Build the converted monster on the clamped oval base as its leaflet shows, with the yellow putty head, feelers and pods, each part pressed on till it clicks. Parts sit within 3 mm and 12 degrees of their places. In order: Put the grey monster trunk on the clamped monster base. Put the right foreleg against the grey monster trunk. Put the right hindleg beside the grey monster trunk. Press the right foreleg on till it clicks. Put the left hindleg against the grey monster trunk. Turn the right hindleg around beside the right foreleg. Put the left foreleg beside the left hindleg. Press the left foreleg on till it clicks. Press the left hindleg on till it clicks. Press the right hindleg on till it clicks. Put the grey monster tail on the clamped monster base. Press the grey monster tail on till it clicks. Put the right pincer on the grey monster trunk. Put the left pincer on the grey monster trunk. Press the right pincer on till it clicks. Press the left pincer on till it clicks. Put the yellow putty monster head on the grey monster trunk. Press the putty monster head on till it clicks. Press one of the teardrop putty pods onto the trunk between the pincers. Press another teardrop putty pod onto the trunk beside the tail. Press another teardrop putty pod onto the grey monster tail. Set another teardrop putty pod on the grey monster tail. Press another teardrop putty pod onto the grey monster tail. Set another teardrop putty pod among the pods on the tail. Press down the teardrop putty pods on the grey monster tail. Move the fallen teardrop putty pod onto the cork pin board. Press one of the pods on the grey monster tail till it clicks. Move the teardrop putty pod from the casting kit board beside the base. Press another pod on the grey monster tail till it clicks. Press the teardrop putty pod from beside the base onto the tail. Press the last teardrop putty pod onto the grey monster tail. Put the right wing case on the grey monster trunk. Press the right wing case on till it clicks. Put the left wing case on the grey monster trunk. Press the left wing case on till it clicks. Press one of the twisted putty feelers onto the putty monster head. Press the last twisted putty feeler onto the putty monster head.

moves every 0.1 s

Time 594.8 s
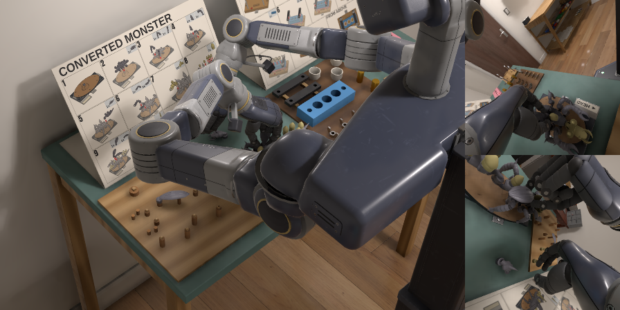C547 R485820573446584499507504400012t515533624i524561625m506560625r490540566l479540559e575758568 L522817556500600506402501481006t515469624i516440626m506455563r490457556l478459551e471747481

Lt500505500i499492499m500500502r500501502l500501502
Lt500503500i499494499m500501505r500502506l501503503
Lm500501504r500502506l501502505
Li500499500m500501506r501502504
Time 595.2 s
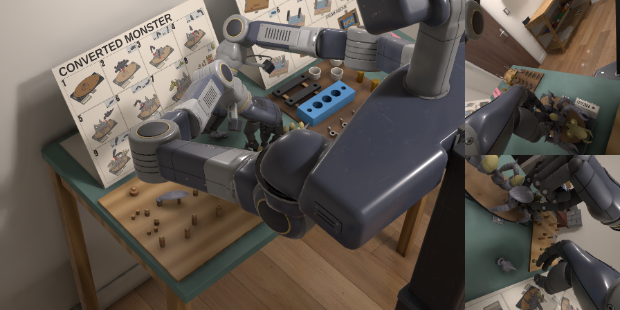C547 R485820573446584499507504400012t515533624i524561625m506560625r490540566l479540559e575758568 L522817556500600506402501481013t515472624i515433625m506456567r490459561l479461555e471747481

Lm500500505r500500504l500500502
Lm500500505r500500504l500500502
L501500500m500500502
L502499500m500500502l500500502
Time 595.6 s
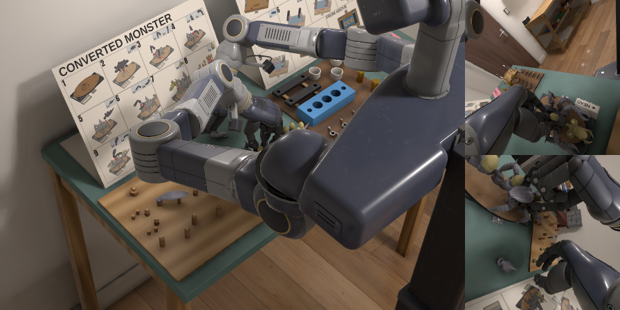C547 R485820573446584499507504400012t515533624i524561625m506560625r490540566l479540559e575758568 L522818556500600506402501481013t515472624i515433625m507457572r490460565l478461558e471747482

L502499500m500500502r500500501
Ll501500502
hold
L501498499
L501496499
